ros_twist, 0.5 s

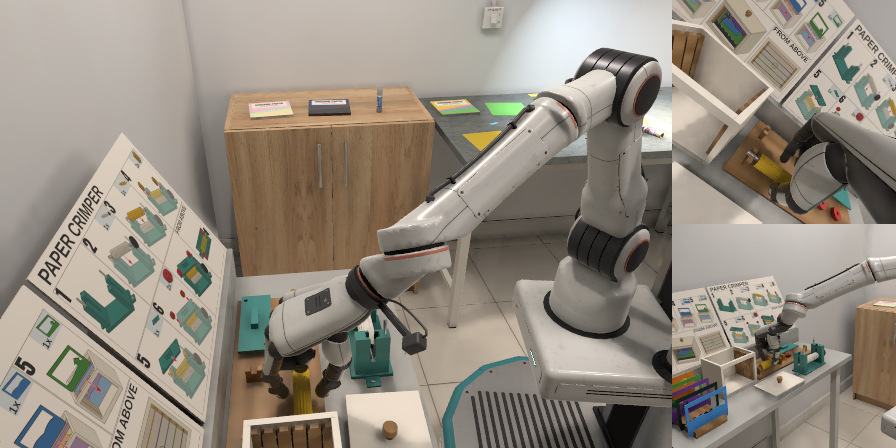R 615 358 53, 10 -7 -99, 98 19 8, 21, tips 21 37 177, 22 96 178, 9 62 105, -14 57 94, -31 56 84. Base. Camera 511 891 678, 8 -85 -53, -100 -9 -1

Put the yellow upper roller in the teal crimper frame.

twist: {linear: {x: 0.001, y: -0.002, z: -0.017}, angular: {x: 0.00, y: 0.00, z: 0.00}}
gripper: {position: 0.017}
thumb: {thumb_x: 0.000, thumb_y: 0.008, thumb_z: 0.000}
index: {index_x: 0.002, index_y: -0.006, index_z: 0.001}
middle: {middle_x: 0.000, middle_y: 0.000, middle_z: 0.000}
ring: {ring_x: 0.000, ring_y: 0.000, ring_z: 0.000}
little: {little_x: 0.000, little_y: 0.000, little_z: 0.000}
cmd_vel: {linear: {x: 0.000, y: 0.000}, angular: {z: 0.000}}
